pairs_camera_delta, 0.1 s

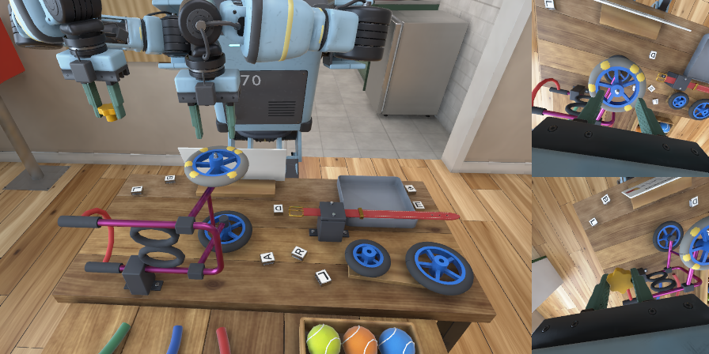R -329 -138 660, 1 80 60, 99 8 -13, 36. L -103 -93 640, 2 79 61, 100 0 -4, 55. Base. Camera 1407, -1 -80 -61

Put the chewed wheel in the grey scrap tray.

R: position x=+1 y=+0 z=+0 grip=-35 | L: position x=-10 y=+16 z=+7 rotation rx=-0.2 ry=-0.1 rz=+0.2 | base forward=+0 left=+0 turn_left=+0.0
